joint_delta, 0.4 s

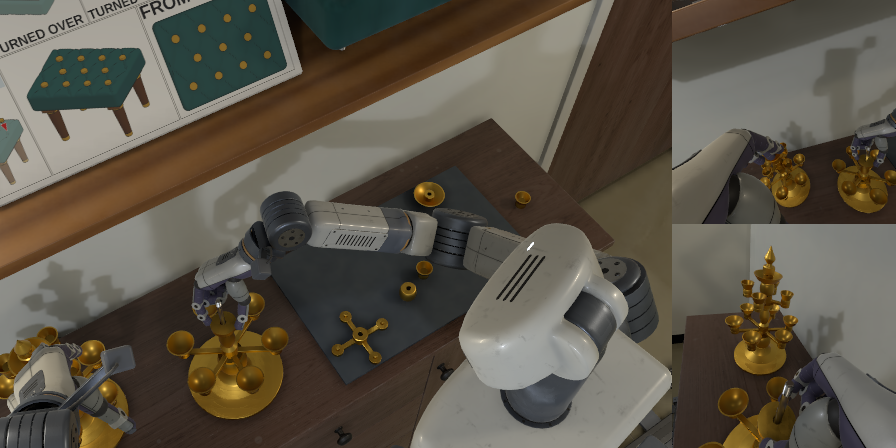R joints 54 8 -52 92 56 -73 31, 521 135 223, -28 33 -90, 77 64 0, 27, tips 16 13 124, 15 66 125, 6 45 63, -10 43 56, -22 42 51. L joints 85 84 -34 113 105 -96 41, 400 361 521, 0 -34 -94, -100 0 0, 96, tips 15 12 123, 21 -106 124, 4 -106 125, -13 -107 122, -28 -104 102. Torso joints 750. Base. Camera -28 391 1351, 41 -39 -83, -68 -73 1

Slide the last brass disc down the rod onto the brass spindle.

R489502495496494512493485t500503500i501496499r500500500l501499500 B500500500
